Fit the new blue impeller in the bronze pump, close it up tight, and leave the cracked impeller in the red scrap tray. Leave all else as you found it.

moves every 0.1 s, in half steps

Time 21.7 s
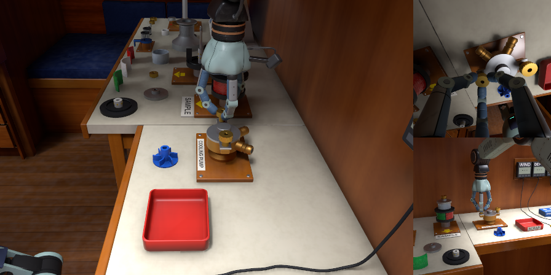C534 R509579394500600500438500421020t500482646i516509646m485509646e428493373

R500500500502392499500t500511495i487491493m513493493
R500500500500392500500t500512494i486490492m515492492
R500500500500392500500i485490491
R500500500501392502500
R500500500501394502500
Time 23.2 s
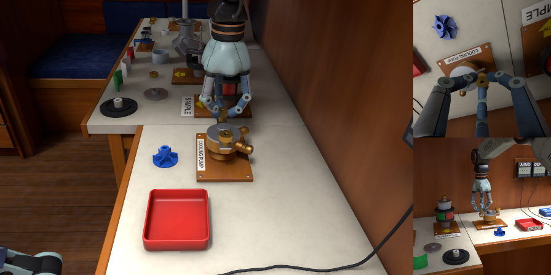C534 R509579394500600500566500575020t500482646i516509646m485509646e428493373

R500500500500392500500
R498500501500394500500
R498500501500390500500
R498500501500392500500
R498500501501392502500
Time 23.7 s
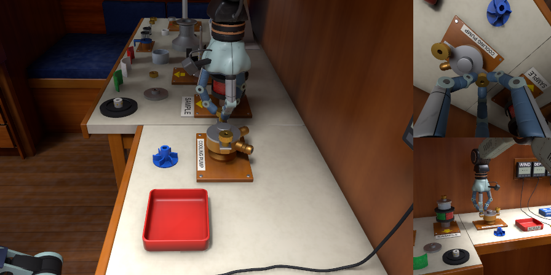C534 R509579394500600500470500595020t500482646i516509646m485509646e428492373

R500500500501392502500
R500500500500390500500
R500500500500392500500
R500500500500392500500
R500500500502400499500
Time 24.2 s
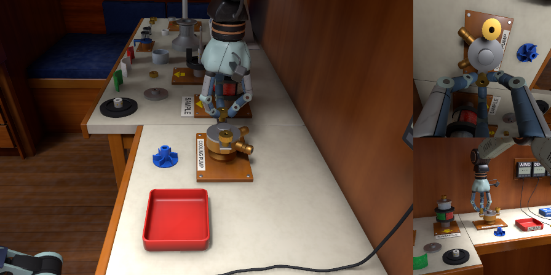C534 R509579394500600500406500533020t500482646i516509646m485509646e428493373

R499500498500438500500
R499500498500478500500m514491492
R500500500
Rt500511495i487492493m512493494
Rt500509496i490493494m510495495
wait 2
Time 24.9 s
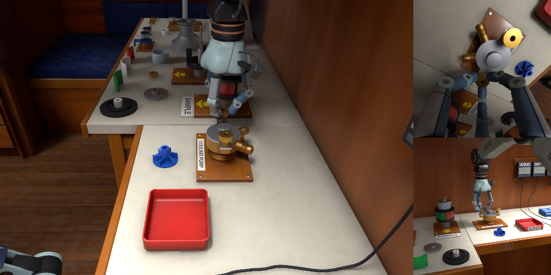C534 R509579394500600500400500496020t500482646i517509646m485509646e427492373

R500502500i490493495
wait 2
R499500498t500507497i491494496m508495496
R499500498500510500500t500502499i497498499m503498499
R500500500500548500500t500499500i501501500m499501500
R500500500500588500500t500497500i503502500m497502500
R500500500500606500500
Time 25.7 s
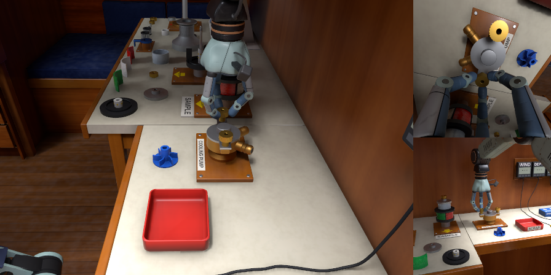C534 R509579394500600500405500531024t500480646i518509646m484511646e427492373

R500500500500608500500
R500500500500608500500t500499500
R500500500498610501500t500499500m498500500
R500500500498612501500t500498500i500501500
R500500500500610500500
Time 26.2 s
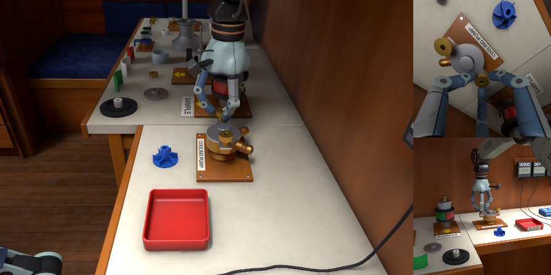C534 R509579394500600500478500598029t500478646i520511646m481511646e428493373

R500500500499610498500i501501500
R500498500499610498500
R500500500500610500500
R500500500500610500500
R502500499500610500500
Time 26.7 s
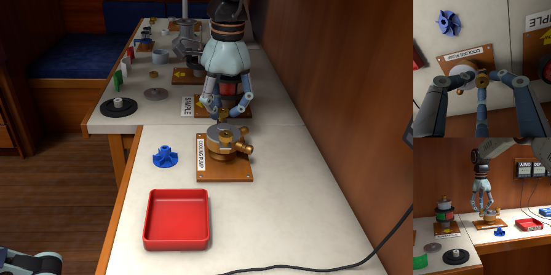C534 R509579394500600500574500568030t500476646i520512646m480511646e428492373

R500500500500610500500
R500500500500610500500
R500500500499608498500
R500500500499610498500
R500500500500610500500
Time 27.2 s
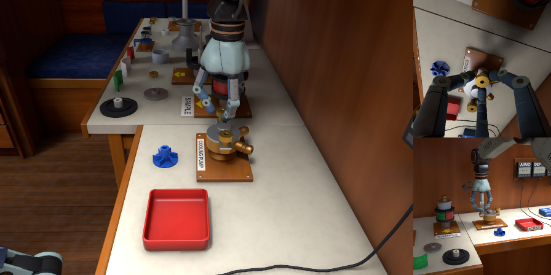C534 R509579394500600500598500480030t500476646i520512646m480511646e427492373

R500500500500608500500
R500500500500610500500
R500500500500610500500
R500500500500610500500
R500500500499610498500
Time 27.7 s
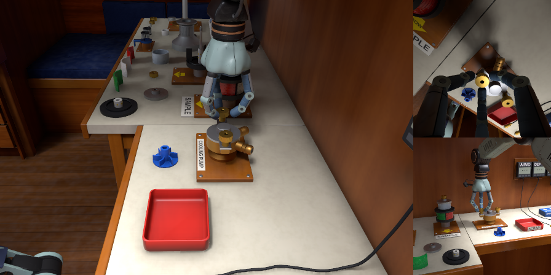C534 R509579394500600500522500402030t500476646i521512646m480511646e428493372

R500500500499610498500
R500500500500610500500
R500500500500608500500
R500500500498610501500
R500500500498602501500
